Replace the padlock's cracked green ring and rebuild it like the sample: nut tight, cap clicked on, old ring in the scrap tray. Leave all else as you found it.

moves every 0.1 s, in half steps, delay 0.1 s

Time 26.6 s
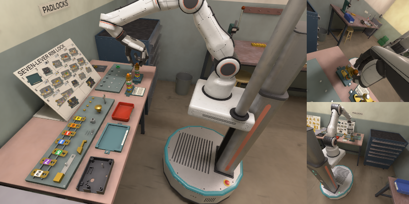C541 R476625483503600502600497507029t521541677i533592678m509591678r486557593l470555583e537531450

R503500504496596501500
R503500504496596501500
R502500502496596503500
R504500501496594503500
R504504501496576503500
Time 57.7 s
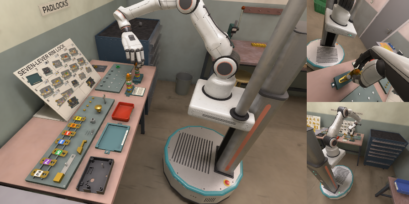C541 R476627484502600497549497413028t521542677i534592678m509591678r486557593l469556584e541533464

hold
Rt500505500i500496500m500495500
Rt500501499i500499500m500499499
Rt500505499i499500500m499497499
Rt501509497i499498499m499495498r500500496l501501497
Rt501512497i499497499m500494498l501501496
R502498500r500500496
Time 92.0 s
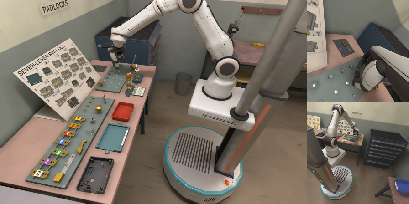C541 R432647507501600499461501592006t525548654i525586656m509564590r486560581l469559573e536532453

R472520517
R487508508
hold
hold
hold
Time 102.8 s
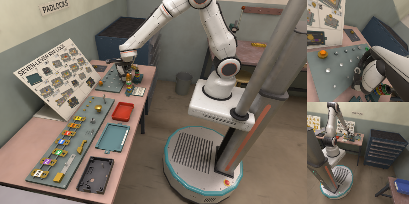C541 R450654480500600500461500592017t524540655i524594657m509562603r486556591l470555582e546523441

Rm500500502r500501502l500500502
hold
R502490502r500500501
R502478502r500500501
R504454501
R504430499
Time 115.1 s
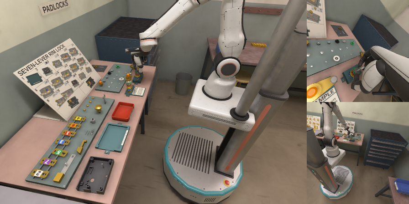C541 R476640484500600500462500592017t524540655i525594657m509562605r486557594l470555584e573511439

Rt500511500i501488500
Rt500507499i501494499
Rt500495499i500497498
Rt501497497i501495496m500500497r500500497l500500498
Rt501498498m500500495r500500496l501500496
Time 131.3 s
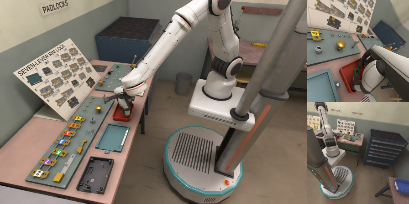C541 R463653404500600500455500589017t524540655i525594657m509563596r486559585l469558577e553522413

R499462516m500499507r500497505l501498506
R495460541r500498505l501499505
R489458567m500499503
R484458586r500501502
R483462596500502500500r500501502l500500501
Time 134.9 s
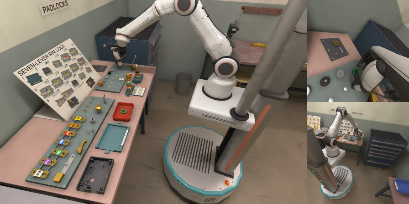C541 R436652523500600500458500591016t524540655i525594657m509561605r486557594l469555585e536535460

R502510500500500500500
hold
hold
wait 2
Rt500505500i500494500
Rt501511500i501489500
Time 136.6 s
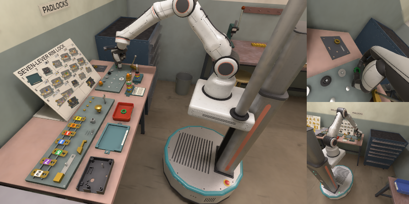C541 R436655523500600500458500591009t525545654i525589656m509561593r486558583l469558575e536536460

R502494500
R502486500m500502498r499502498l500501498
R507474495
R516462485
R530452471i500496498r500501499
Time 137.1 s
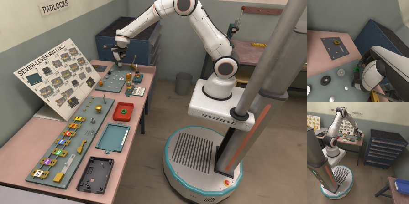C541 R438648521500600500458500591010t525545655i525589656m509564590r485560580l469560573e539532459

R544444458500502500500
R554440449
R557440442
R559442440
R561444441497502496500
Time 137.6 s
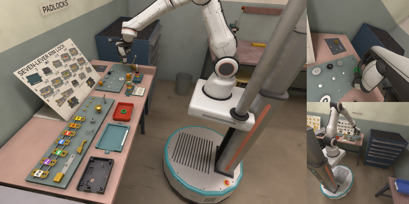C541 R453633506499600501459499591010t525545655i525589656m509564589r486561580l469560572e555519449

R563448439497502496500
R565452437
R566464434500502498500
R566478434
R559490442497502496500
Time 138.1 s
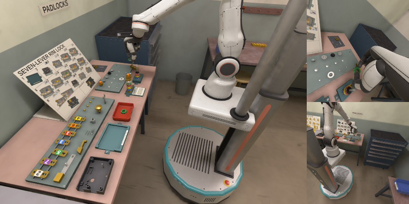C541 R469623491499600501461498592010t525545655i525589656m509564589r486561580l469560572e576510440

R546498456
R530502473
R518502485
R509500492
hold
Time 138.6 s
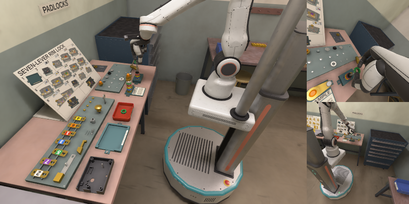C541 R476623484500600500461500592010t525545655i525589656m509564589r486561580l469560572e583509437

hold
hold
hold
hold
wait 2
R502514502
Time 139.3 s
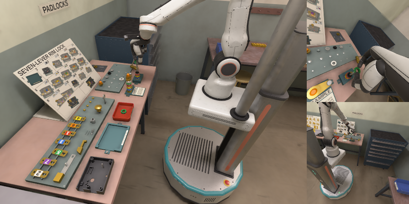C541 R476623483501600500461500592010t525545655i525589656m509564589r486561580l469560572e583509437

R502530502
R502540502
R502544500
R502544500
R502542500
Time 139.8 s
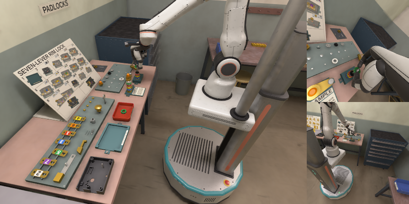C541 R476634484501600500461500592010t525545655i525589656m509564589r486561580l469560572e577510439

R502532500
R502522500
R500514500
R502512500
R502506502
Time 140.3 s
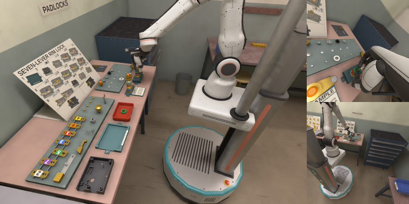C541 R476641483501600500461500592010t525545655i525589656m509564589r486561580l469560572e573511439

hold
hold
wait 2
Rt500502499i500498499
Rt500500499i500499500
R502500500t500499500i500501500
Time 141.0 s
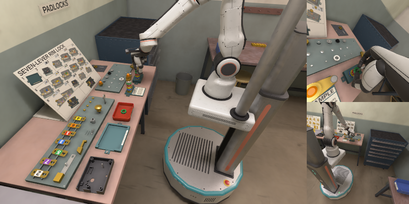C541 R476641484501600500461500592010t525545654i525589656m509564589r486561580l469560572e572511439

Rt500498500i500502500
Rt500497500i500503500m500500501r500500501l500500501
Rt500496500i500503500m500499507r500497504l500500504
Rm500499508r500497509l501497507
Rm500500509r500500506l502495506
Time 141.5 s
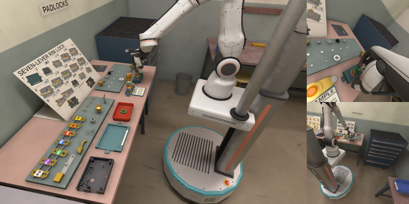C541 R476641484501600500461500592015t525541654i525592656m509562596r486558585l469559577e572511439

Rm500500508r500499504l501497505
Rm500499507r500500503l501498504
Ri500501500r500500503l501500503
Rr500500503l501500502
R502492500r500500503l500501502
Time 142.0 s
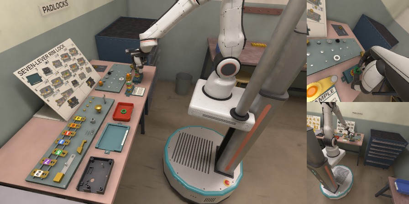C541 R476641484501600500461500592016t525540654i525593656m509562605r486558591l470555583e572511439

R502478500
R502468500r500499502
R502466500
R500464502
R500464502
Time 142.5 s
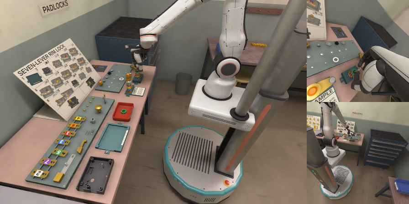C541 R476633484500600500461500592016t525540654i525593656m509562605r486557594l470556585e577510438

R502464500
R502466500
R496466501
R486466502
R464480502
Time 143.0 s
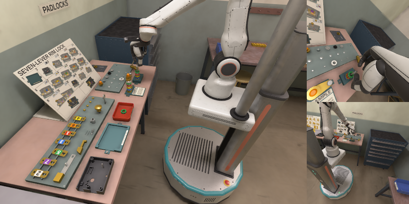C541 R475624484500600500461500592016t525540654i525593656m509562605r486557594l470556585e581509438

R434504503
R414528504
R410542505
R410550505
R414550506
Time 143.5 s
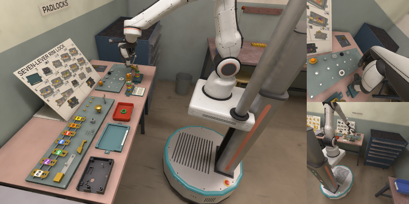C541 R453631484502600500461501592016t525540654i525593656m509562605r486557594l470556585e559516441

R414552506501500504500
R414552504
R415552504
R422552505
R440546504
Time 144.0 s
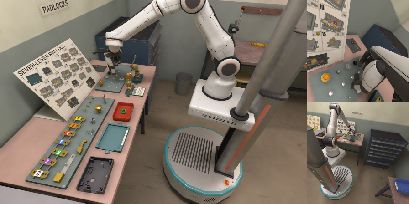C541 R428648485502600500461501592016t525540654i525594656m509562605r486557594l470556585e536531444

R464536504
R484526503
R496520503
R500512502
R502504502
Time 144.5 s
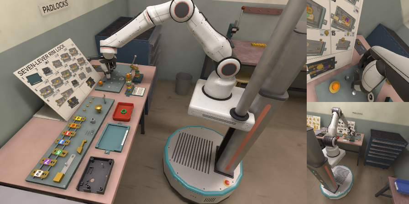C541 R424654486501600500461500592016t525540654i525593656m509562605r486557594l470556585e530537444

hold
hold
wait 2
Rt500505500i500495500
Rt500511500i501489500
Rt500511500i501489500
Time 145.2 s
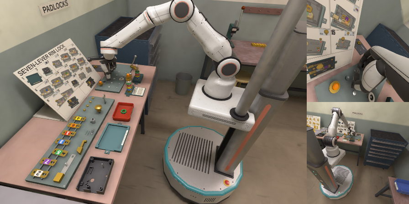C541 R424654486500600500461500592008t525545654i525588656m509562605r486557594l470556585e530537444

Ri501495500
Rt500496499i500500499
Rt500497498i500497498m500500497r500501497l500500497
Rt500498498m500499495r500500496l501500496
Rt501503499i501495499r500500496l501501496
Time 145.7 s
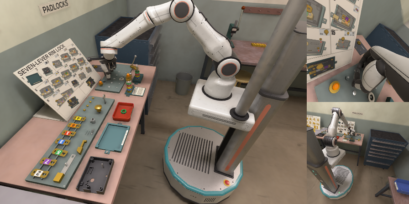C541 R424654486500600500461500592006t524545654i526583656m509561602r486557591l470556582e530537444

Rm500500495r500500496l501501496
Rt500504500m500500495r500500496
Rm500500496r500501496l500501497
Rm500501496r500501496l500501497
R502494500l500501497
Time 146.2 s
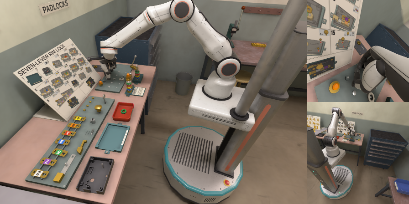C541 R424654486500600500461500592005t524545654i526583656m509561595r486558585l470558577e530537444

R502486500m500502498r499501498
R510474500
R524464500r499502499
R546458498
R567450499
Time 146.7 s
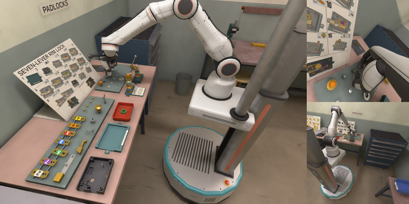C541 R429647485500600500461500592006t524546655i526583657m509563593r486559583l469558575e536531443

R581444499
R587444498
R589446498
R587446498
R587446498
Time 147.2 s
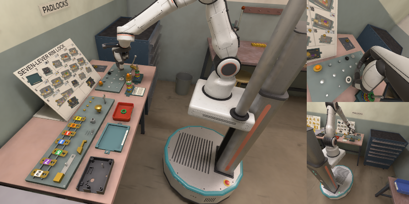C541 R451632485499600500461499592006t524546655i526583657m509563593r485560583l469558575e558516441

R589448498
R589458498
R589470498
R573488498
R544506499
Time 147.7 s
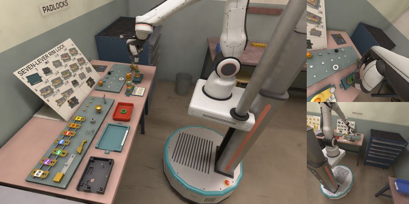C541 R474623484499600500461499592006t524546655i526583657m509563593r485560583l469558575e581509438

R518514499
R506510501
hold
hold
hold
hold
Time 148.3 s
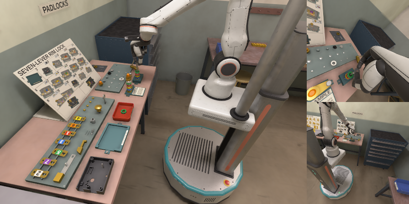C541 R476625484500600500461500592006t524546655i526583657m509563593r485560583l469558575e582509438

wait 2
R502506500
R502512500t501503499
R502514500
R502510500
R502506500
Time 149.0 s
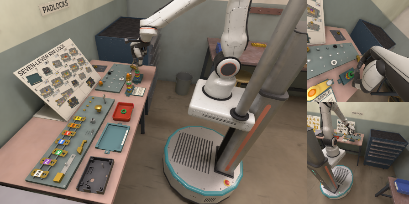C541 R476628484500600500461500592006t524545655i526583657m509563593r485560583l469558575e580509438

hold
R500498502
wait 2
R502498500
R502506500
R502522500
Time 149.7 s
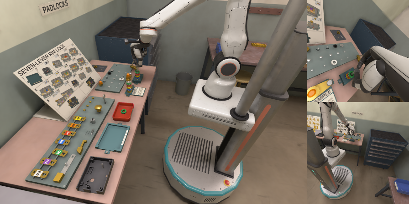C541 R476628484500600500461500592006t524545655i526583657m509563593r485560583l469558575e580509438

R502538500
R502546500
R502542500
R502532502
R502516502
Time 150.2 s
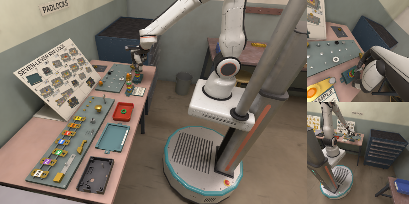C541 R476639484500600500461500592006t524545655i526583657m509563593r485560583l469558575e573511439

hold
R502500500
hold
hold
hold
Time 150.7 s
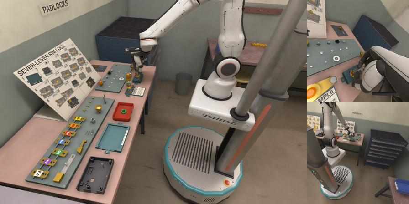C541 R476640484500600500461500592006t524545655i526583656m509563593r485560583l469558575e573511439

Rt501502499i500498499
Rt499500500i500499500
Rt500499500i500501500
Rt500498500i500502500
Rt501497500i500503500
Rt500496500i499504500
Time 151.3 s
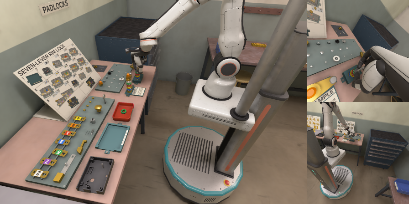C541 R476640484500600500461500592009t524544655i526584656m509563593r485560583l469558575e573511439

Rt500492501i499509500m500499505r500499503l500499502
Rm500499508l500500504
Rt500497500m499500508l500499505
Rt500502499i499501500m499500506r500500503l500500504
Rt500503499m500500504
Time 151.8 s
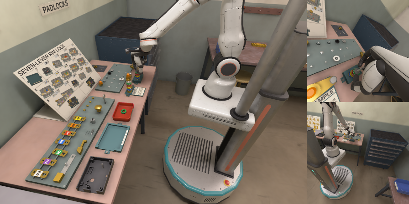C541 R476640484500600500461500592019t524537655i525593656m509562602r486559587l469557580e573511439

Rr500500503l501500502
Rm500500502r500500503l501500502
Rr500500503
R502492500r500500503l500499502
R502480500
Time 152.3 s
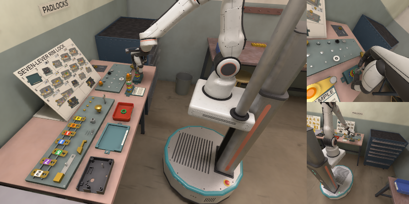C541 R476640484500600500461500592017t524540654i524593656m509562605r486558591l469557583e573511439

R502470500r500499502l501499501
R502466502l501499501
R500464502r500499501
R502466500
R502464500
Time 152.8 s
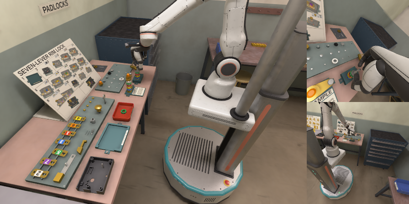C541 R476631484500600500461500592017t524540654i524593656m509562605r486557594l470555585e579510438

R502464500
R494466503
R483468505
R461482512
R432502519
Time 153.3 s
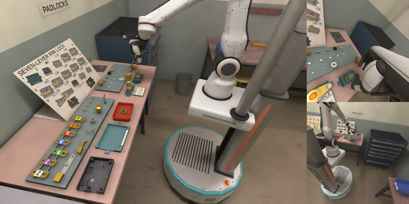C541 R472623485500600500461500592017t524539654i524593656m509562605r486557594l470555585e579510438

R417524524
R413540524
R415550524
R419554523
R419554523
